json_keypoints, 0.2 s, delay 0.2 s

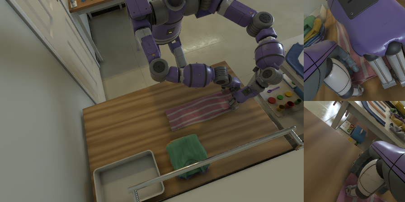R 501 168 16, 4 -1 -100, 0 100 -1, 30, tips 14 24 125, 21 69 125, 4 69 126, -13 70 122. L 588 161 16, 0 -2 -100, -3 100 -2, 29, tips 15 -24 124, 21 -69 125, 4 -69 125, -13 -69 122. Base. Camera 901 -330 872, -50 6 -86, 32 94 -11
{"right": {"points": [496.2, 168.8, 135.4, 501.3, 142.8, 15.8, 501.4, 192.3, 15.3], "thumb": [14.4, 24.2, 124.5], "index": [21.0, 68.6, 125.5], "middle": [3.9, 68.9, 125.6], "ring": [-12.8, 69.5, 121.8]}, "left": {"points": [587.4, 163.4, 135.8, 587.0, 186.0, 15.4, 588.4, 136.6, 16.3], "thumb": [15.2, -24.4, 123.9], "index": [21.3, -68.6, 125.0], "middle": [3.8, -69.0, 124.8], "ring": [-12.7, -69.3, 122.0]}, "base": [0.0, 0.0, 0.000]}

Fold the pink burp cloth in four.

{"right": {"points": [497.2, 168.7, 130.2, 502.2, 143.9, 10.6, 502.3, 190.9, 10.1], "thumb": [15.1, 25.1, 124.5], "index": [21.0, 67.4, 125.4], "middle": [4.0, 68.1, 125.5], "ring": [-12.8, 68.5, 121.8]}, "left": {"points": [587.6, 162.5, 130.7, 586.9, 184.1, 10.4, 588.3, 137.2, 11.1], "thumb": [15.2, -29.4, 122.9], "index": [20.8, -66.5, 124.4], "middle": [3.9, -68.5, 124.9], "ring": [-12.7, -65.8, 122.0]}, "base": [0.0, -0.2, 0.000]}
